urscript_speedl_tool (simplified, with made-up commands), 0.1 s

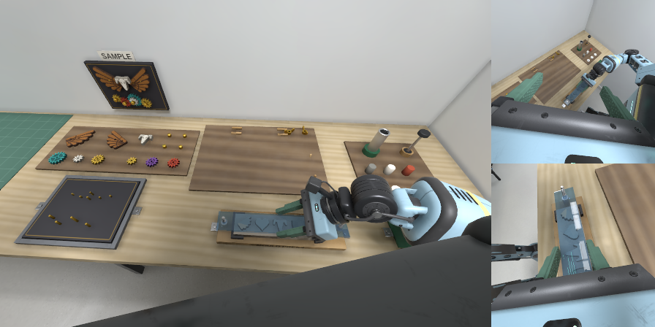R 92 478 196, -73 68 5, 6 -1 100, 50. L -117 5 206, 66 64 41, 53 0 -85, 110. Base. Head -11 51. Camera 534, 0 78 63, 100 0 0

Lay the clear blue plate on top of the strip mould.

right: speedl(in_tool([0.000, 0.000, 0.000, 0.00, 0.00, 0.00]), a=5)
right: rq_move(105)
left: speedl(in_tool([0.000, 0.000, 0.000, 0.00, 0.00, 0.00]), a=5)
left: rq_move(0)
set_base([0.000, 0.000, 0.00])
set_head([0.00, 0.00])
